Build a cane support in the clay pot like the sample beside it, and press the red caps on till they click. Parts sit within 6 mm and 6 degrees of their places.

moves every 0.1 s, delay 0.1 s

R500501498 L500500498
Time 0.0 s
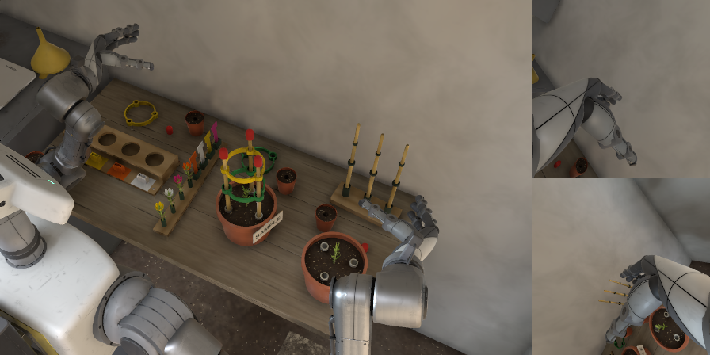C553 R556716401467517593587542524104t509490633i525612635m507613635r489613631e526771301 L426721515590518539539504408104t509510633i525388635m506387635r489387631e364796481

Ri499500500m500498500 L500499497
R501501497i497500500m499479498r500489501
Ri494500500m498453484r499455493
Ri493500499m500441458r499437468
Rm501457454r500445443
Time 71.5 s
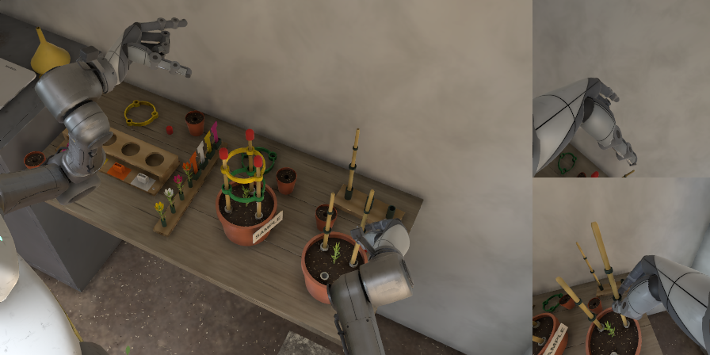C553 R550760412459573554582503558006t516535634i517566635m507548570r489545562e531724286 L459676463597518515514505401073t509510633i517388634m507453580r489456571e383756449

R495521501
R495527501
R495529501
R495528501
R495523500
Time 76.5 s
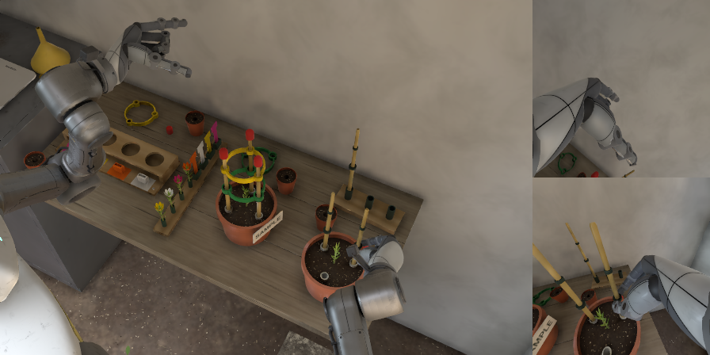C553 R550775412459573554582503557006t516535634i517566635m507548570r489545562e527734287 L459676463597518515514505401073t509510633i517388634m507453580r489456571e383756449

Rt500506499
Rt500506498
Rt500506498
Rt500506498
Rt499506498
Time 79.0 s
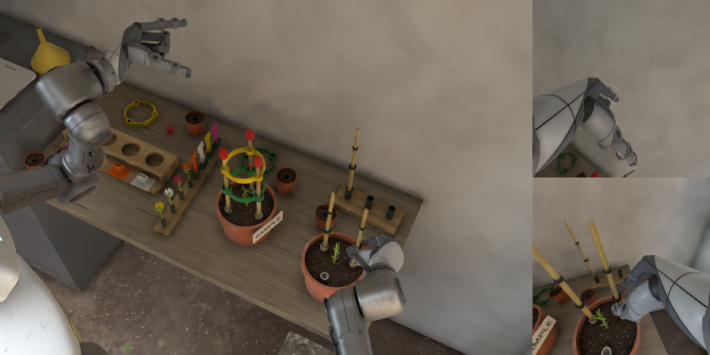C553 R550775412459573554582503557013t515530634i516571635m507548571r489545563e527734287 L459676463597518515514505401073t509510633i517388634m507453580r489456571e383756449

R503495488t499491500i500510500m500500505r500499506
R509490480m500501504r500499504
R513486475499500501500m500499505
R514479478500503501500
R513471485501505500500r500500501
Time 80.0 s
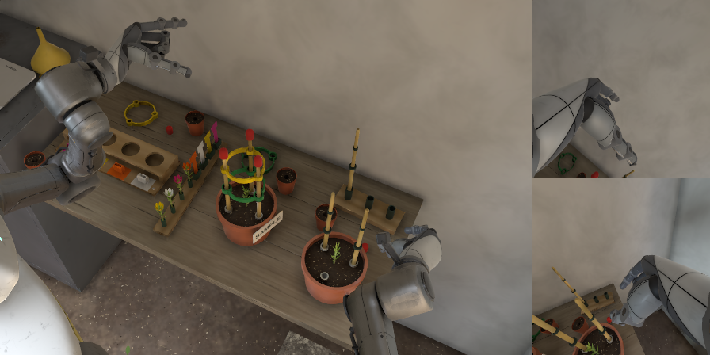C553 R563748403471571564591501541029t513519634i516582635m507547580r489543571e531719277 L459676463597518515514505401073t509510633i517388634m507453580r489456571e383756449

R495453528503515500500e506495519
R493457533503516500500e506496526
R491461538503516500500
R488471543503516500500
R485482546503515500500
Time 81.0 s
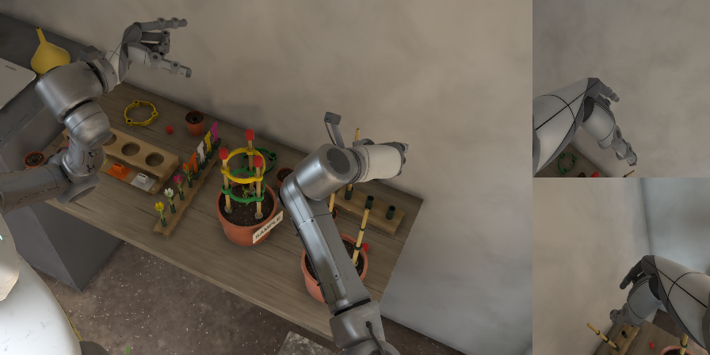C553 R554724444512562578599499485029t513519634i516582635m507547580r489543571e528725330 L459676463597518515514505401073t509510633i517388634m507453580r489456571e383756448

R482546535502512500500e481525515
R485550530502509500500e483523506
R488553524e487522497
R492556517501502500500e492522489
R496557511e495521484
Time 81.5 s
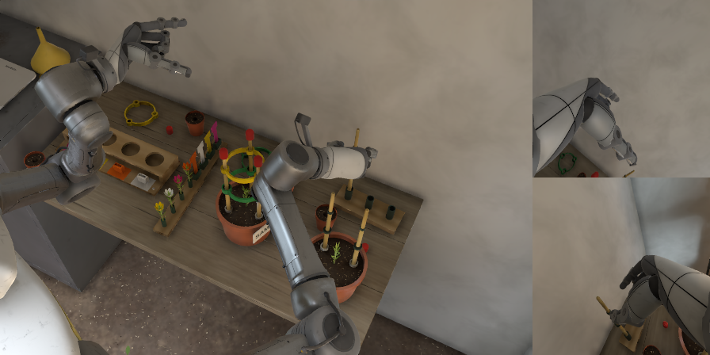C553 R547745458524559577595500470029t513519634i516582635m507547580r489543571e513736348 L459676463597518515514505401073t509510633i517388634m507453580r489456571e383756448

R499555506500500500500e498519481
R501552502e500517479
R502542499e504513479
R502530498
R501517499
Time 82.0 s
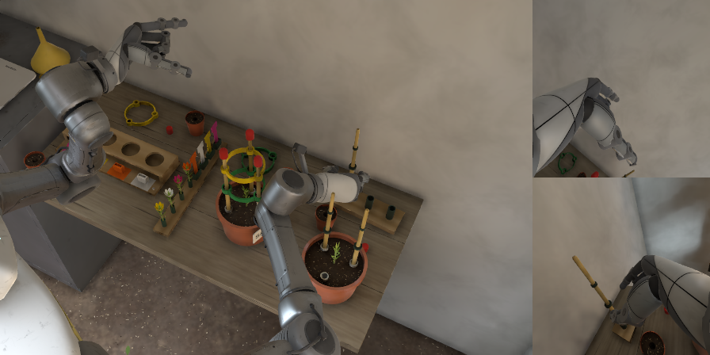C553 R547772461525559577595500469029t513519634i516582635m507547580r489543571e506746348 L460676463597518515514505401073t509510633i517388634m507453580r489456571e383756448

R499508499
hold
hold
R499501501
hold
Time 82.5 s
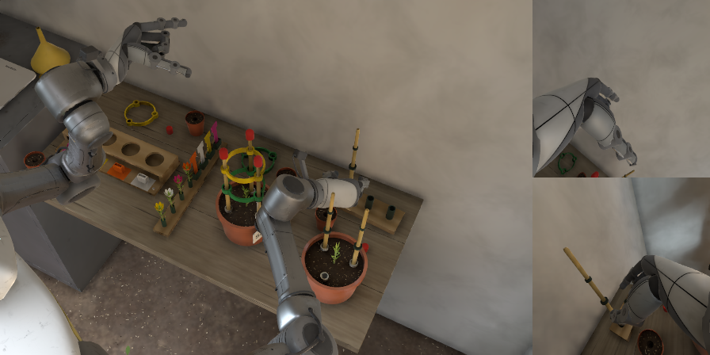C553 R547775461524559577595500470029t513519634i516582635m507547580r489543571e505747348 L459676463597518515514505401073t509510633i517388634m507453580r489456571e383756449

hold
hold
hold
R501501501
hold
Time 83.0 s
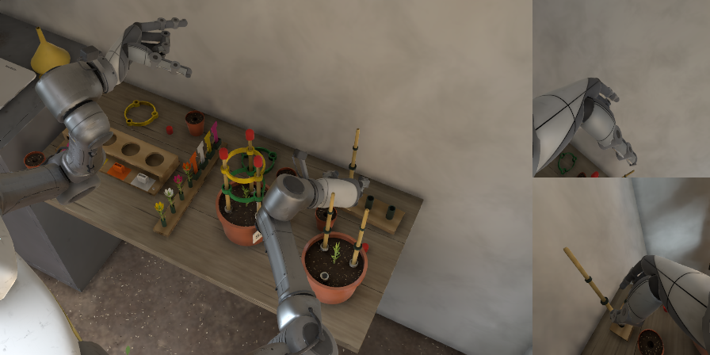C553 R548775461524559577595500470029t513519634i516582635m507547580r489543571e505747348 L459676463597518515514505401073t509510633i517388634m507453580r489456571e383756448

hold
R499501500
hold
hold
hold
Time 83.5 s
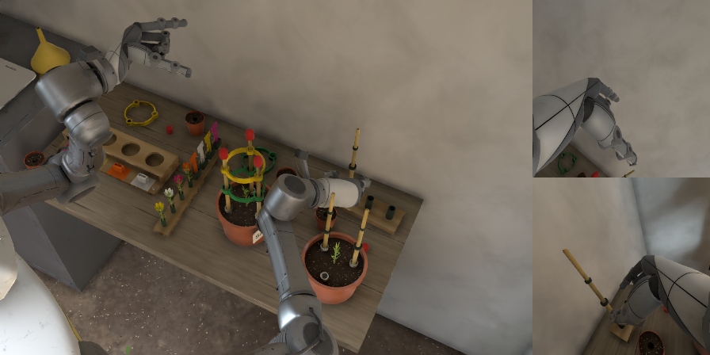C553 R548775461524559577595500470029t513519634i516582635m507547580r489543571e505747348 L459676463597518515514505401073t509510633i517388634m507453580r489456571e383756448

hold
hold
hold
hold
hold
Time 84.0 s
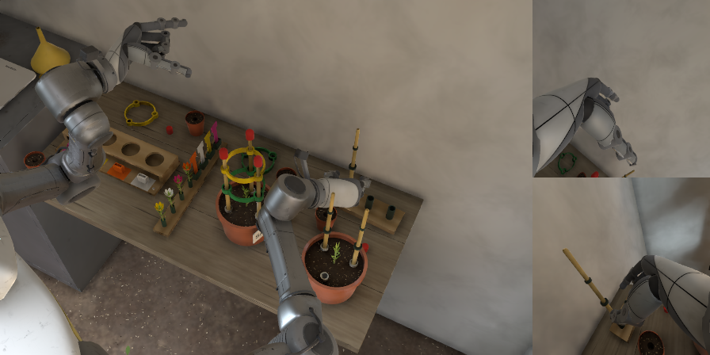C553 R548775461524559577595500470029t513519634i516582635m507547580r489543571e505747348 L459676463597518515514505401073t509510633i517388634m507453580r489456571e383756448

hold
hold
hold
hold
hold
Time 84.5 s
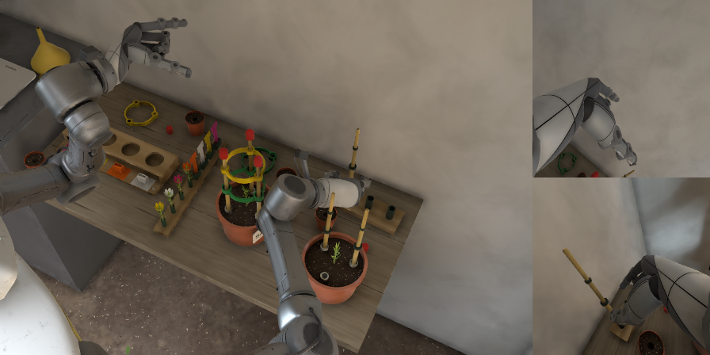C553 R548775461524559577595500470029t513519634i516582635m507547580r489543571e505747348 L459676463597518515514505401073t509510633i517388634m507453580r489456571e383756448

hold
hold
hold
hold
hold
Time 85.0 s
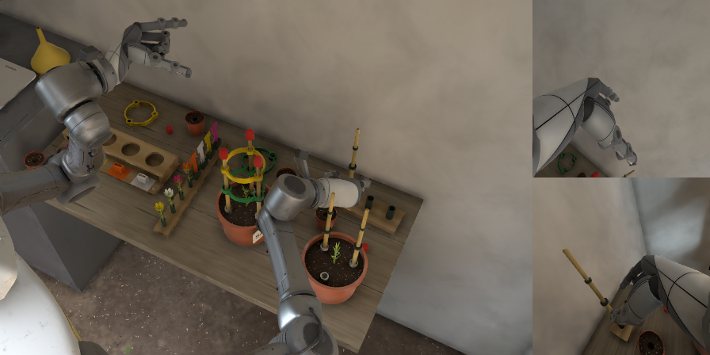C553 R548775461524559577595500470029t513519634i516582635m507547580r489543571e505747348 L459676463597518515514505401073t509510633i517388634m507453580r489456571e383756448

hold
hold
R501505508t500501500
R503508515t501504500i500496500
R504510519
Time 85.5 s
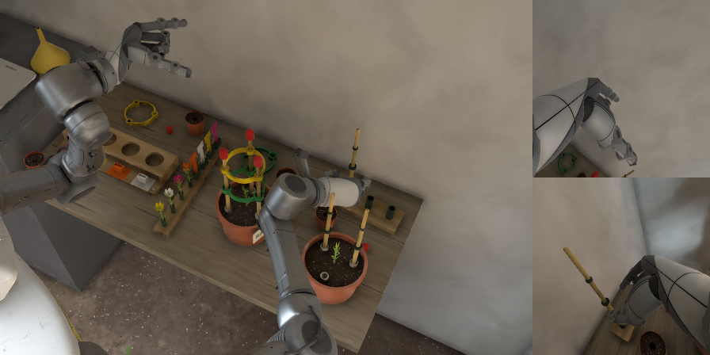C553 R549776463524559577595500470029t514520634i516582635m507547580r489543571e505747349 L459676463597518515514505401073t509510633i517388634m507453580r489456571e383756449

R504510518t501504500i500496500
R504508516t501504500i500496500
R503507513i500496500
R501505508t501503500i500496500
Rt501503500i500496500
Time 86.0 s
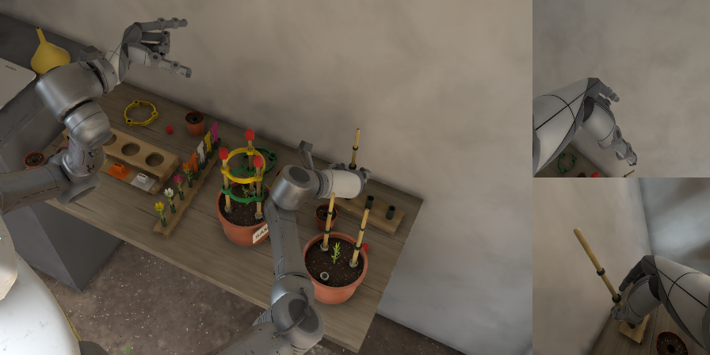C553 R551780471524559577595500470020t514525634i516576635m507547580r489543571e499745357 L459676463597518515514505401073t509510633i517388634m507453580r489456571e383756449

Rt501503500i500496500
Rt501503500i500496500
Rt501503500i500496500
Rt501503500i500496500
Rt501503500i500496500
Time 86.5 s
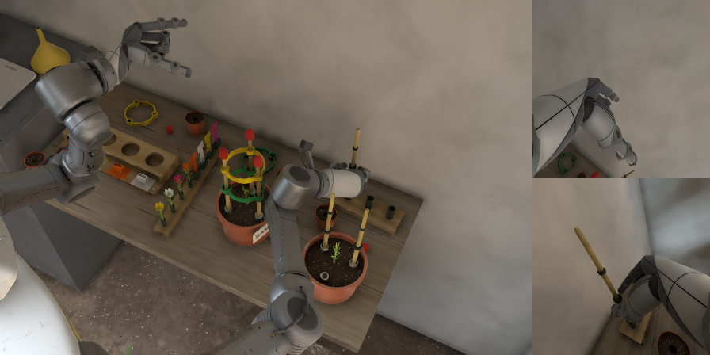C553 R552780471524559577595500470012t515530634i517570635m507547580r489543571e499744358 L459676463597518515514505401073t509510633i517388634m507453580r489456571e383756448

Rt500503500i500496500
Rt500503500i500495500
Rt500503500i500495500
Rt501503500i501495500
Rt500503499i500497499
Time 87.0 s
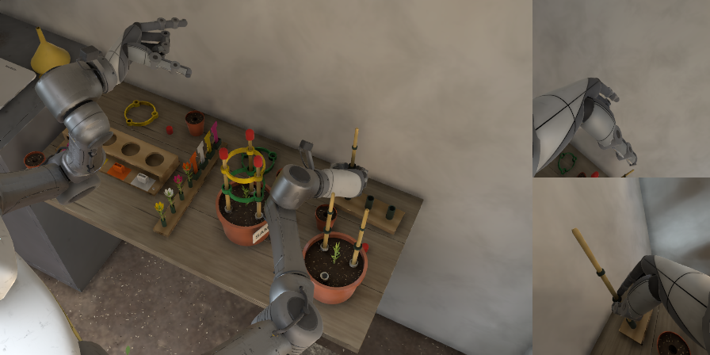C553 R552780471524559577595500470007t516533634i517565636m507547580r489543571e499744358 L459676463597518515514505401073t509510633i517388634m507453580r489456571e383756448

Rt500508498i501492497m500500497r500500498
Rt501514496i502487495r500500497
Rt501514496m500500496r500500497
Rt501515496i502487496m500500497r500500497
Rt501514496m500500497r500500497
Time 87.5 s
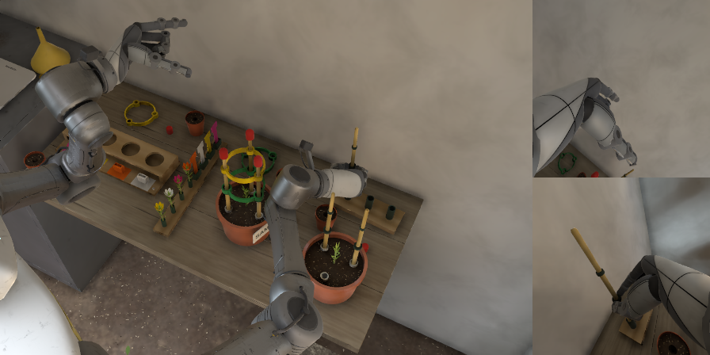C553 R552780471524559577595500470005t516534634i517563635m507547577r489544568e499744358 L459676463597518515514505401073t509510633i517388634m507453580r489456571e383756448

Rt501514496m500500497r500500497
Rt501514496m500500497r500501497
R499497501t501514496i502487495m500500497r500501497
R499487501t501514496m500500497r500501497e519494485
R499477501t501514496m500500497r500501497e523491484
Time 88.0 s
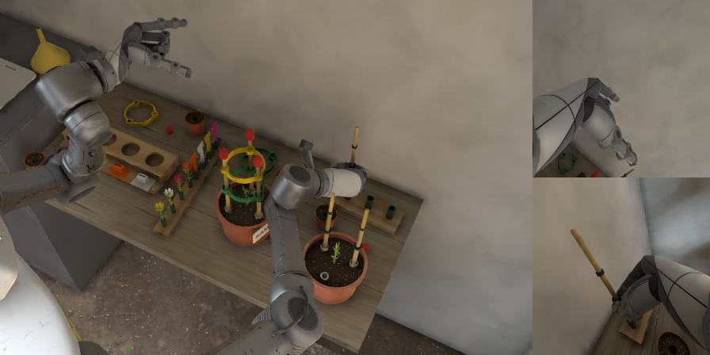C553 R552779471524559577595500470005t516534634i517563635m507547572r489544564e499744358 L459676463597518515514505401073t509510633i517388634m507453580r489456571e383756448

R499469500t501514496m500500497e524489484
R498466499t501514496m500501497r500501498e524489482
R497467495t501514496r500501499e525491479
R497468488t501514496e527494473
R496463481t501514496e531494466
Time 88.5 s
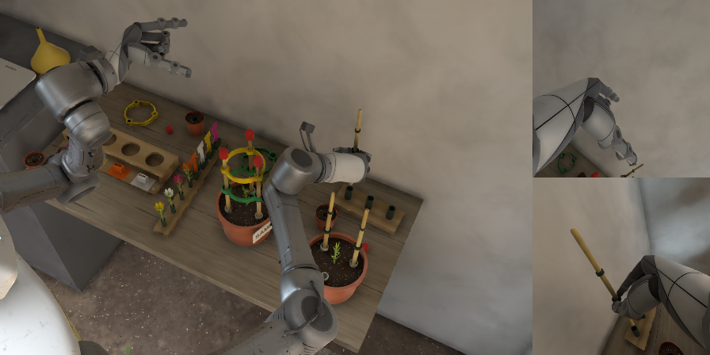C553 R551762469524559577595500470005t516534634i517563635m507548568r489546560e505739357 L459676463597518515514505401073t509510633i517388634m507453580r489456571e383756448

R496458475500499499500t501514496e533493461
R496455472500498499500t501514496e534491458
R495454470500497500500t501514496e533489456
R494454468500496500500t501514496e533488454
R492457465500496500500t501514496e531489451
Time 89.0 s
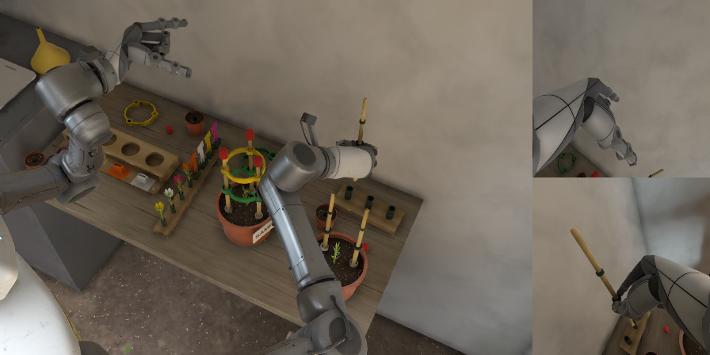C553 R549739455522559578596500473005t516534634i517563635m507548568r489546560e516735346 L460676463597518515514505401073t509510633i517388634m507453580r489456571e383756448

R491461462499496500500t501514496e529490447
R490466458499495500500t501514496e527492442
R487475453499495500500t501514496e524496435
R485485449500495500500t501514496e520500429
R483494449500496500500t501514496e515503424
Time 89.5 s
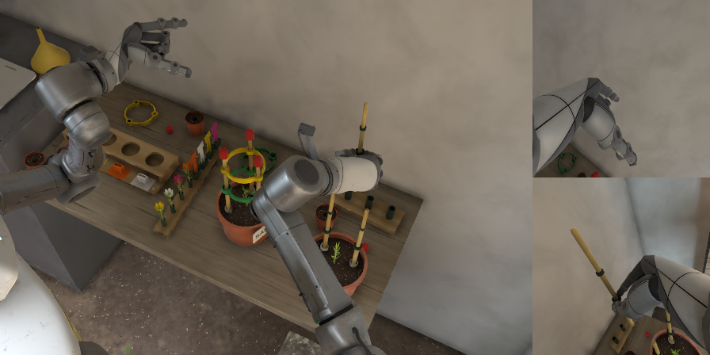C553 R545721432516558580598500480005t516534634i517563635m507548568r489546560e526731330 L459676463597518515514505401073t509510633i517388634m507453580r489456571e383756449

R482505449499496500500t501514496e509506421
R482515452t501514496e503510419
R482526458t501514496e497514421
R483536468t501514496e492516425
R486544479t501514496e487518431
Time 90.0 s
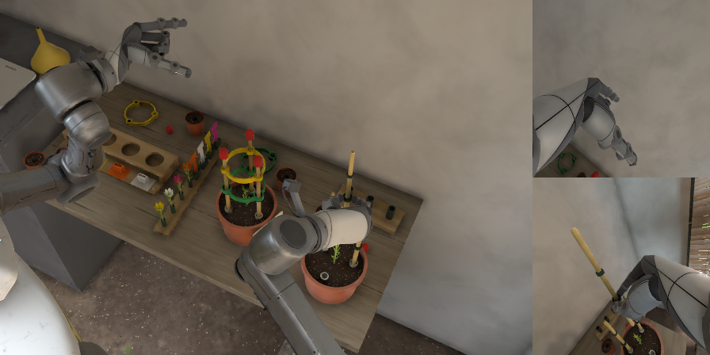C553 R536727407513558580599499485005t516534634i517563635m507548568r489546560e527736307 L459676463597518515514505401073t509510633i517388634m507453580r489456571e383756448

R490549491t501514496e485518440
R493546499t501514496e486515450
R495537503t501514496e490508458
R497525504t501514496
R498513503t501514496
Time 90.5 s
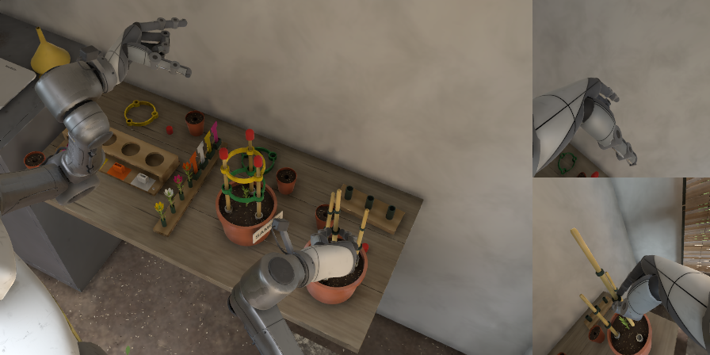C553 R533746403513559580599499485005t516534634i517563635m507548568r489546560e520747295 L459676463597518515514505401073t509510633i517388634m507453580r489456571e383756448

R498506502t501514496
Rt501514496
Rt501514496
Rt501514496
Rt501514496
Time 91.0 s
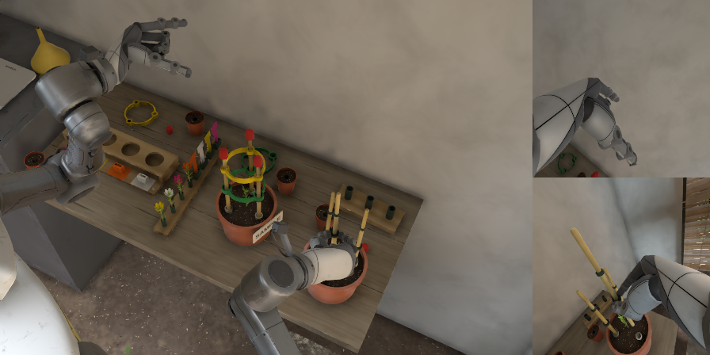C553 R533749404513559580599500485005t516534634i517563635m507548568r489546560e519749295 L459676463597518515514505401073t509510633i517388634m507453580r489456571e383756448

Rt501514496
Rt501514496
R497502503t501514496
Rt501514496
Rt501514496
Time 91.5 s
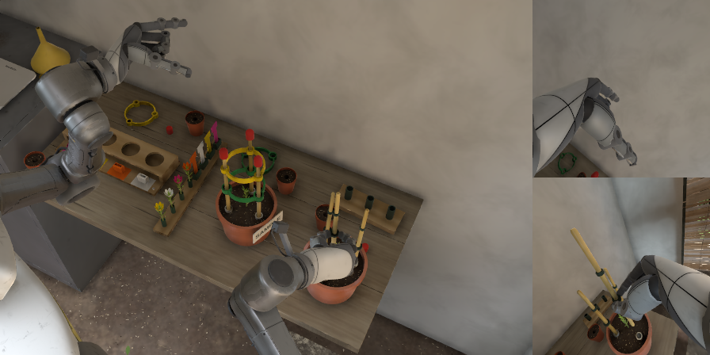C553 R533749404513559580599500485005t516534634i517563635m507548568r489546560e519749295 L459676463597518515514505401073t509510633i517388634m507453580r489456571e383756448

Rt501514496
Rt501515496
Rt501515496
Rt501514496
Rt501514496
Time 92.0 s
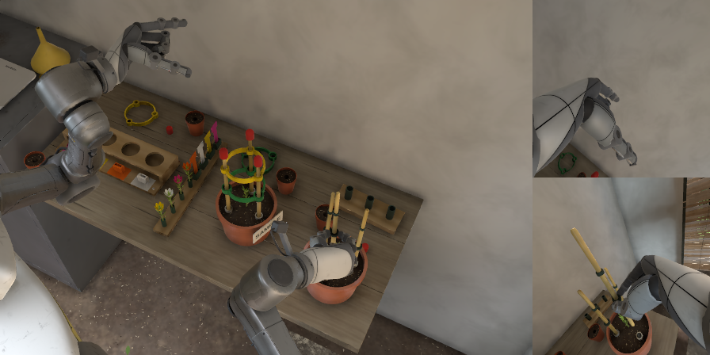C553 R533749404513559580599500485005t516535634i517563635m507548568r489546560e518749295 L459676463597518515514505401073t509510633i517388634m507453580r489456571e383756448

Rt501514496
Rt501514496i502487496
Rt501514496
Rt501514496
Rt501514495
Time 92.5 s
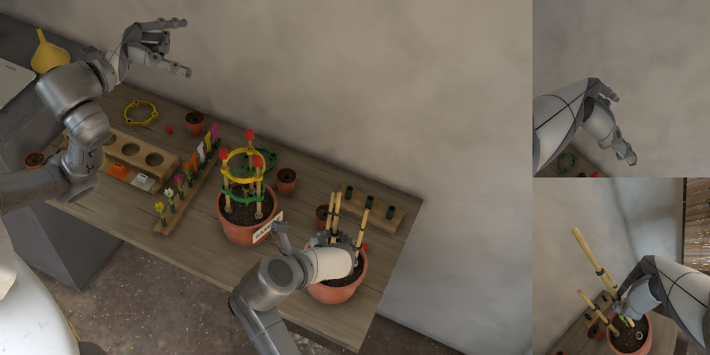C553 R533749404513559580599500485005t516535634i517564636m507548568r489546560e518749295 L459676463597518515514505401073t509510633i517388634m507453580r489456571e383756448

Rt501514495
Rt501514495
Rt501513496
Rt501513496
Rt501513496
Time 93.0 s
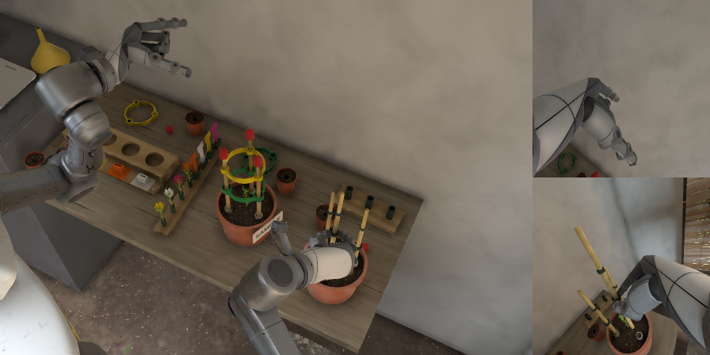C553 R533749404513559580599500485004t516536634i517564636m507548568r489546560e518749295 L459676463597518515514505401073t509510633i517388634m507453580r489456571e383756448

Rt501513496
Rt501512496
Rt501512496
Rt501512496
Rt501513496
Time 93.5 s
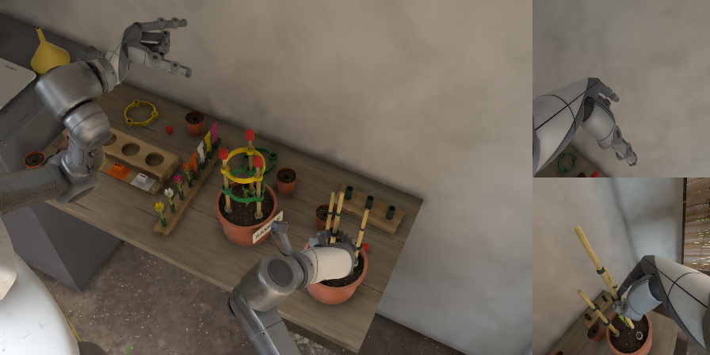C553 R533749404513559580599500485005t516535634i517564636m507548568r489546560e518749295 L459676463597518515514505401073t509510633i517388634m507453580r489456571e383756448

Rt501513496
Rt501513496
Rt501513496
Rt501513496
Rt501513496
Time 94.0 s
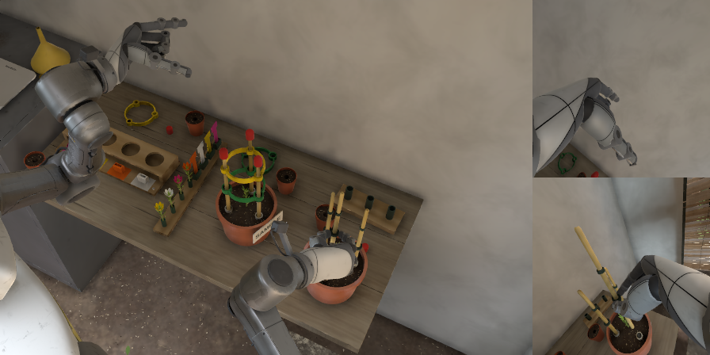C553 R533749404513559580599500485005t516535634i517564636m507548568r489546560e518749295 L459676463597518515514505401073t509510633i517388634m507453580r489456571e383756448

Rt501513496
Rt500513497i502486495
Rt500513497
Rt500513496
Rt500513496
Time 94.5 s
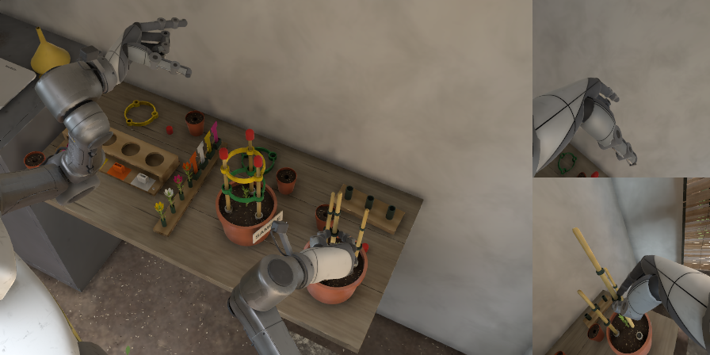C553 R533749404513559580599500485005t516535634i517564636m507548568r489546560e518749295 L459676463597518515514505401073t509510633i517388634m507453580r489456571e383756448

Rt500513496
Rt500513496
Rt500513496
Rt500513496
R497506501499500501500t500513496
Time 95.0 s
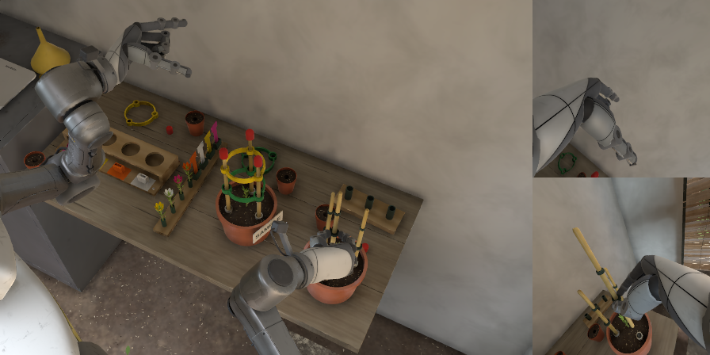C553 R533749404513559580599500485005t516535634i517564636m507548568r489546560e518749295 L459676463597518515514505401073t509510633i517388634m507453580r489456571e383756448

R496514499499500502500t500513496
R495519498499500502500t500513496
R496520498499500502500t500513496
R496517499t500513496e501493465
R497514500t500513496
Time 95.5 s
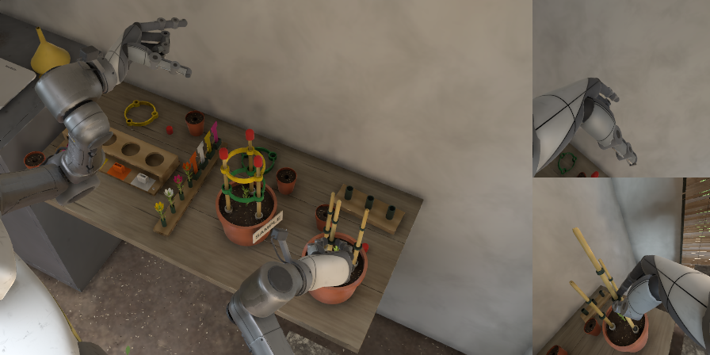C553 R532755403510560579599503485005t516535634i517564636m507548568r489546560e516752293 L459676463597518515514505401073t509510633i517388634m507453580r489456571e383756448

R498513501499500500500t500513496
R498513502t500513496
R498514502t500513496
R498518501t500513496
R498523501t500513496e498495468
